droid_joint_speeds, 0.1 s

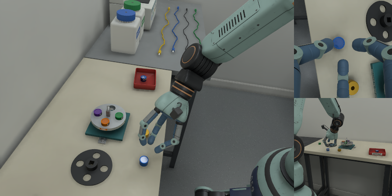R joints 16 5 130 69 44 -39, 399 40 72, 35 53 -77, 84 -54 0, 32, tips 0 -24 146, 20 12 146, -21 12 146. Torso joints 157. Camera 392 411 547, 7 -76 -65, -98 -16 8

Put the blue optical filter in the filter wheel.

[-0.01, 0.00, -0.01, 0.01, -0.01, 0.01, 0.76, 0.000, -0.029, 0.000, 0.024, 0.023, 0.001, -0.020, 0.009, 0.000, 0.000]
